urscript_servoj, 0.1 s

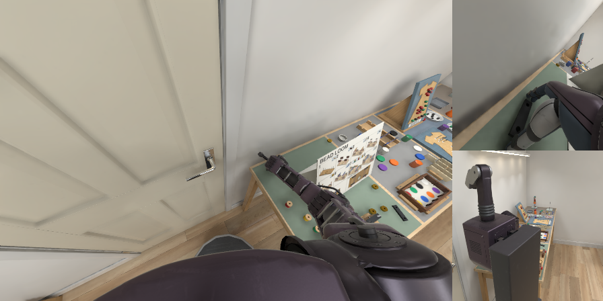R joints 22 33 -43 65 -2 -59 104, 498 -334 12, 15 4 -99, 47 -88 3, 81, tips 12 -8 104, 20 86 105, 5 86 105, -8 34 56, -18 33 50. Torso joints 837. Base. Head -8 55. Camera 122 -13 747, 57 -8 -82, -14 -99 0
servoj([0.3772, 0.5800, -0.7489, 1.1412, -0.0275, -1.0352, 1.8205])
rq_move(0)
set_thumb([0.012, -0.008, 0.104])
set_index([0.020, 0.086, 0.105])
set_middle([0.005, 0.086, 0.105])
set_ring([-0.008, 0.034, 0.056])
set_little([-0.018, 0.033, 0.050])
set_torso([0.837])
set_base([0.000, 0.000, 0.0000])
set_head([-0.1405, 0.9593])

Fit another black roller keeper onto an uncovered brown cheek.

servoj([0.3798, 0.5772, -0.7492, 1.1317, -0.0284, -1.0291, 1.8201])
rq_move(1)
set_middle([0.005, 0.085, 0.105])
set_base([0.000, 0.000, 0.0001])
set_head([-0.1432, 0.9576])
